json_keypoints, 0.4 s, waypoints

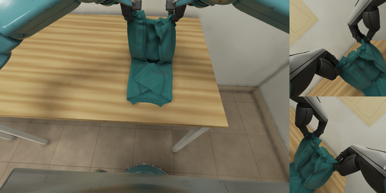R 604 -70 1022, 26 7 -96, 95 18 27, 0, tips 16 46 121, 22 59 126, 4 52 122. L 605 69 1023, 27 -7 -96, -94 19 -28, 0, tips 17 -44 122, 21 -60 125, 5 -59 125. Base. Camera 169 4 1266, 51 2 -86, 5 -100 0
{"right": {"points": [572.6, -78.7, 1138.0, 594.4, -71.9, 1019.8, 613.3, -68.3, 1025.2], "thumb": [16.2, 46.3, 121.3], "index": [22.0, 59.3, 125.8], "middle": [3.7, 51.7, 122.5]}, "left": {"points": [572.2, 78.2, 1138.2, 595.2, 71.3, 1020.2, 614.2, 67.6, 1025.9], "thumb": [16.9, -44.2, 121.6], "index": [21.3, -60.2, 125.5], "middle": [5.5, -58.5, 124.9]}, "base": [0.0, 0.0, 0.000]}

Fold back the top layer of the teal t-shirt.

{"right": {"points": [604.0, -79.1, 1137.7, 626.8, -72.3, 1019.7, 645.7, -68.6, 1025.2], "thumb": [20.7, 76.1, 103.2], "index": [18.8, 31.1, 111.7], "middle": [4.6, 44.2, 118.4]}, "left": {"points": [603.6, 76.8, 1138.4, 627.2, 69.8, 1020.6, 646.0, 66.1, 1026.2], "thumb": [20.0, -74.0, 104.4], "index": [19.5, -33.1, 112.3], "middle": [5.2, -45.7, 118.6]}, "base": [-29.4, 0.3, -0.002]}
